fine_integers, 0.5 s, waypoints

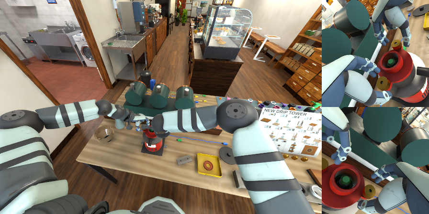R 491 82 1006, 4 20 -98, 98 -21 0, 50, tips 12 8 105, 20 71 105, 5 70 106, -8 34 56. L 491 186 1007, -13 -16 -98, -80 60 1, 42, tips 13 -12 105, 20 -66 105, 5 -67 105, -8 -34 55. Base. Head 10 45. Camera 136 17 1563, 69 12 -71, 17 -98 0
49099,8172,100642,-23357,-18815,-2464,5029,1248,763,10452,2001,7061,10541,525,7041,10559,-831,3384,5556,49147,18618,100678,13217,-26310,1298,4215,1288,-1181,10453,1964,-6645,10517,511,-6667,10505,-838,-3370,5514,0,0,0,1759,7843

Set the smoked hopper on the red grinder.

49249,2613,102264,-23836,-18505,-2160,5040,1277,855,10437,1996,7118,10543,518,7059,10507,-831,3384,5567,47973,24597,102087,12928,-26891,1628,4230,1294,-1179,10454,1965,-6719,10515,503,-6673,10505,-840,-3370,5525,-15,-17,-1,1762,7842
